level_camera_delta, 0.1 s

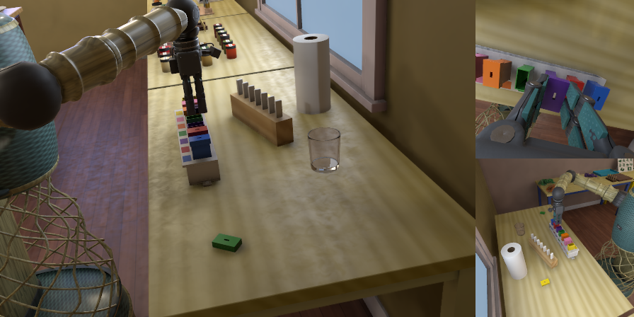R -157 441 1214, 1 100 -1, 12 -1 -99, 30. Camera 604, -5 45 89, 99 11 0

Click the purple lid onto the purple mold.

R490509510500495501490
